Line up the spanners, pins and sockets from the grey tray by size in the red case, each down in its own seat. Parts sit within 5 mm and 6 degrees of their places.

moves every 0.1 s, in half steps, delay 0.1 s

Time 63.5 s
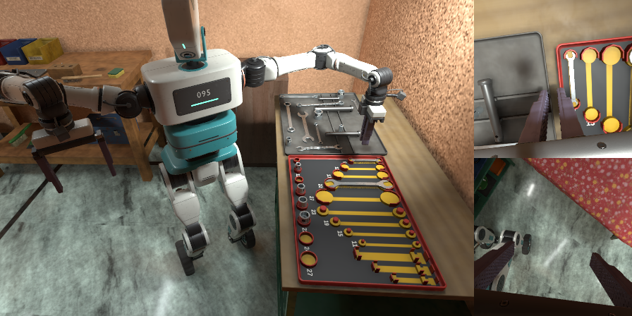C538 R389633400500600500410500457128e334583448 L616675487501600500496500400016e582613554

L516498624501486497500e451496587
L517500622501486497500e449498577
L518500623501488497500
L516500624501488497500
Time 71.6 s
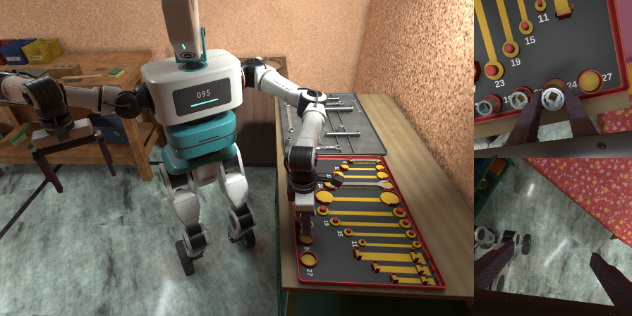C538 R389633400500600500410500457128e334583448 L543680389514599499484501401036e554617462

L500506500498502501500
hold
hold
L502504499
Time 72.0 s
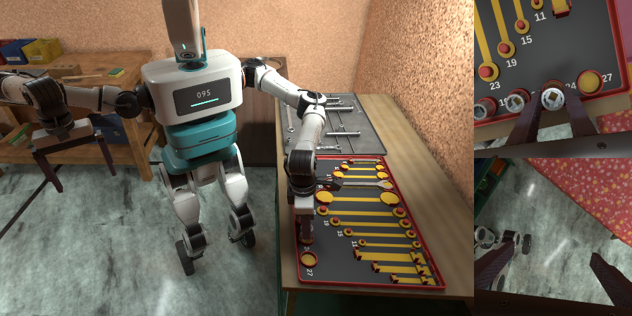C538 R389633400500600500410500457128e334583448 L543682388514599497483500402036e554618462

L504510498501500502500
L502516499
L500518500
L500518500
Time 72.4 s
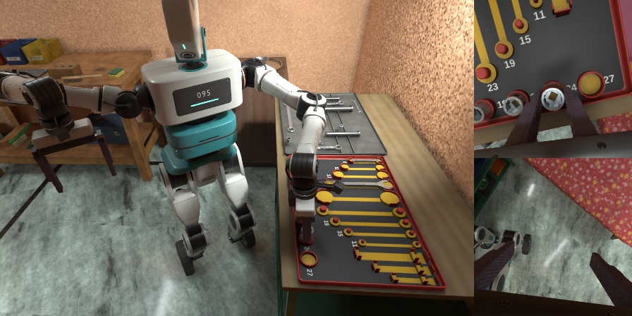C538 R389633400500600500410500457128e334583448 L543685388513599498483500402036e554619462

L500514500
L500508500
L500504500500500500510
L500502500500500500507
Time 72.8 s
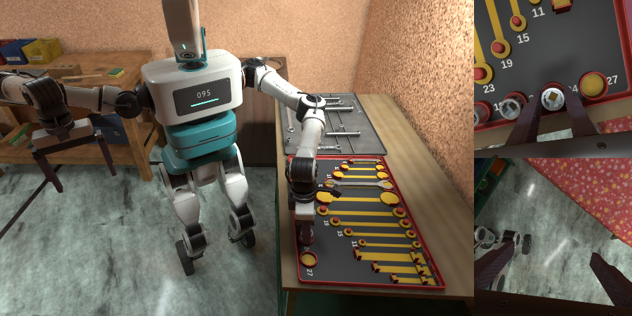C538 R389633400500600500410500457128e334583448 L543688388513599498483500402036e554621462

L500500500
hold
hold
L500494500
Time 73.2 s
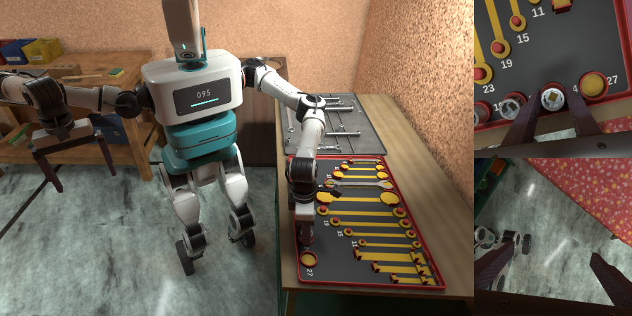C538 R389633400500600500410500457128e334583448 L543688388513599498483500402043e554621462

L500486500
L500472500
L502462504
L505454515
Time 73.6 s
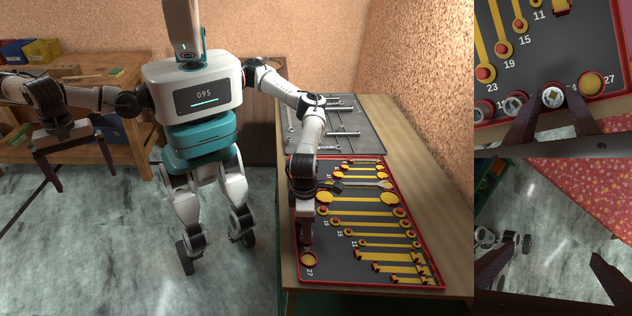C538 R389633400500600500410500457128e334583448 L543684388513599498483500402043e554619462

L511452535
L523460566501498502500
L532474595501496502482
L536486611502496504500
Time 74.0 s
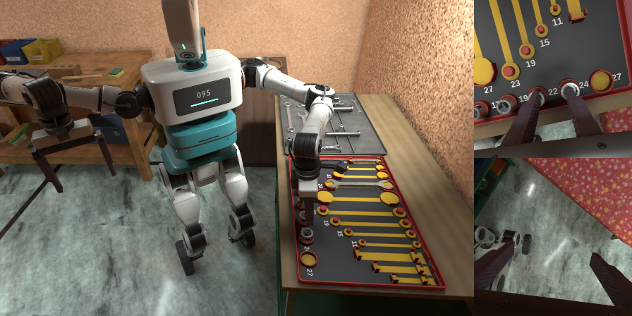C538 R389633400500600500410500457128e334583448 L545675396513599498483500401043e562616468

L536496615
L535502618503498503500
L535502618503496503500
L536502615503496503500
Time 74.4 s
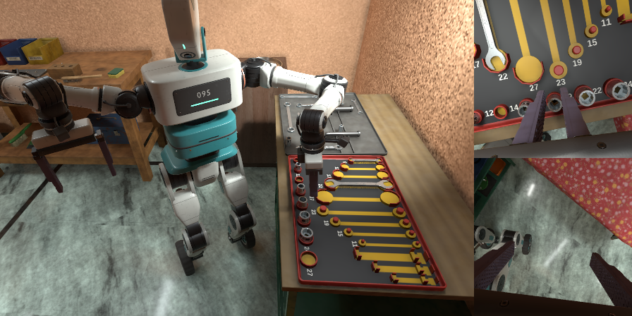C538 R389633400500600500410500457128e334583448 L554673424511599498485499401025e578617489

L536502615502496504500
L535502618
L537502617503496503500
L536502615504496505500
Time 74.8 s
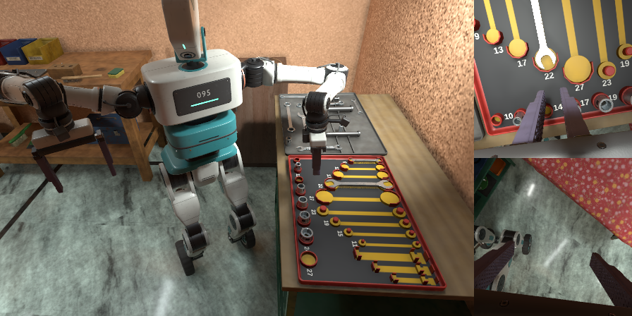C538 R389633400500600500410500457128e334583448 L562673449510600497488499401025e586617515

L536502615
L536500615502498504500
L536500615502496504500
L536502615
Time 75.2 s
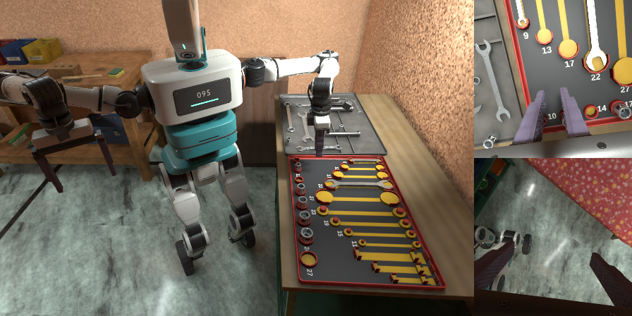C538 R389633400500600500410500457128e334583448 L569673474507600498490499400025e585615544

L534508612503496503500
L531518600e441484607
L527528584501498502500e441488583
L517532554e460494553
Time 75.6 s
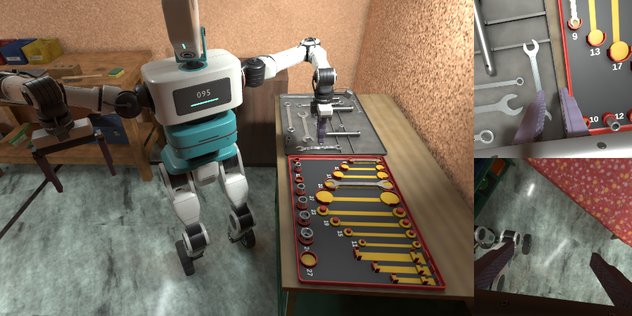C538 R389633400500600500410500457128e334583448 L576676497505600499492500400025e573610571

L508530527
L503518507
hold
hold
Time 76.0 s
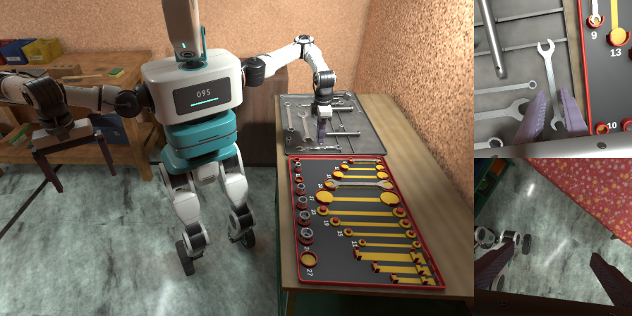C538 R389633400500600500410500457128e334583448 L577681503505600499492500400025e567609578

hold
L500512500
L500524500
L501534502
L500538500
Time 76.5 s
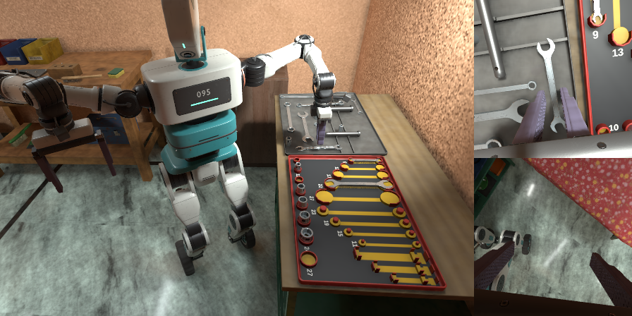C538 R389633400500600500410500457128e334583448 L577684503505600500493500400025e567608578

L500536500
L500530500
L500520500
L500512500500498500475
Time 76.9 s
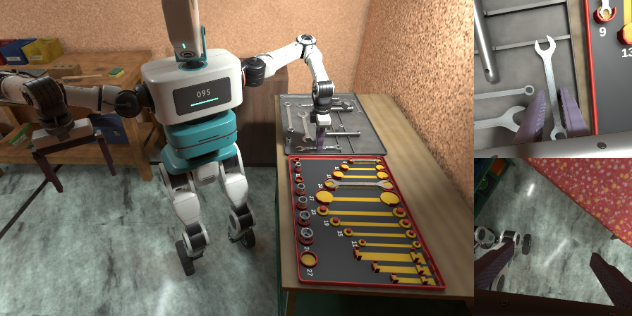C538 R389633400500600500410500457128e334583448 L578692503505600500493500400025e568608576

L500506500
L500502500500500500500
hold
hold
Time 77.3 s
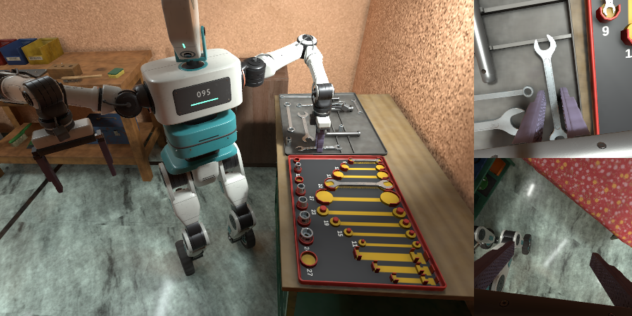C538 R389633400500600500410500457128e334583448 L578693503505600500493500400022e569608576

hold
L500498500
L500488500
L500474500
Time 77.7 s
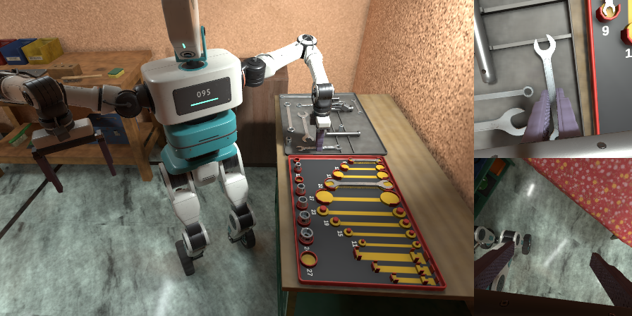C538 R389633400500600500410500457128e334583448 L578693503505600500493500400012e569608576

L500456500
L501438497500502500500
L503432492500514500500
L509438485500528500500e508514492
